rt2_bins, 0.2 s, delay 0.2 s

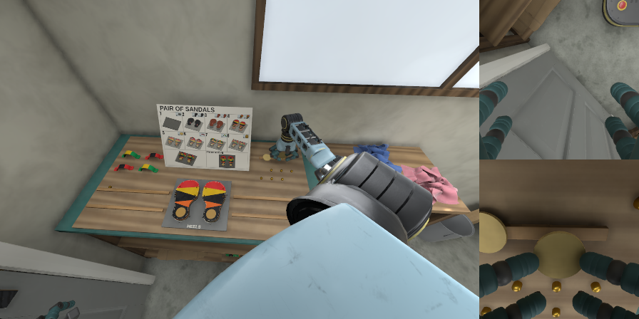R 357 -566 894, -7 6 -100, -70 -72 0, 29, tips 19 -22 108, 19 23 109, -19 19 107, -19 -19 107. L 341 314 962, 18 0 -98, -98 0 -18, 92, tips 18 54 131, 19 -54 131, -19 -55 131, -19 54 131. Base. Head -42 52. Camera 108 -52 1567, 46 -42 -79, -67 -74 0

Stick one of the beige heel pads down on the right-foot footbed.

0 128 156 132 127 128 149 222 128 128 128 128 127 128 128 127 128 128 129 128 128 128 128 128 128 128 45 128 128 128 128 128 128 128 128 128 128 128 128 128 128 128 128 128
